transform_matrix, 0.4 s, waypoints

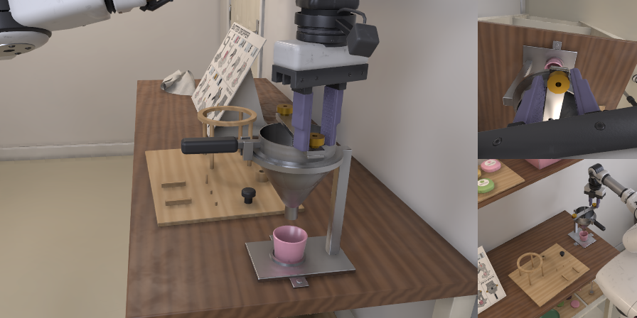R 764 -321 235, 1 -1 -100, -94 -33 0, 33. Camera 554 -842 429, 19 90 -38, 98 -20 2
matrix: 0.333 -0.943 0.005 0.764 -0.943 -0.333 -0.007 -0.321 0.008 -0.003 -1.000 0.235; gripper: 0.033

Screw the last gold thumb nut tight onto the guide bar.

matrix: 0.942 -0.336 0.006 0.764 -0.336 -0.942 -0.008 -0.320 0.008 0.005 -1.000 0.234
